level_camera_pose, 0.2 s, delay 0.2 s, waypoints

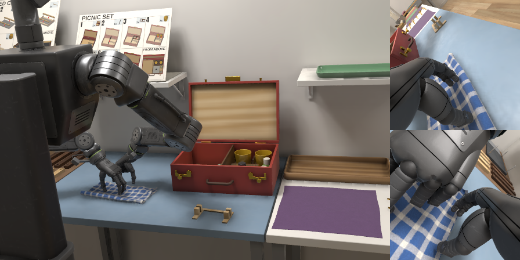R -316 639 1504, 0 100 0, -92 0 40, 54, tips 12 6 104, 20 73 106, 5 73 105, -8 34 55, -18 33 50. L -351 638 1422, 0 100 0, -92 0 39, 54, tips 12 -6 105, 20 -73 106, 6 -73 105, -8 -34 55, -18 -33 50. Base. Camera 1468, -2 29 96, 100 8 0
R421660626500600500408500540054t500500500i500500500m500500500r500500500l500500500 L412660606500600500408500539054t500500500i500500500m500500500r500500500l500500500 B500500500

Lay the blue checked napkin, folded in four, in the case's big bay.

R421661626500600500408500539054 L412661606500600500408500539054 B500499500
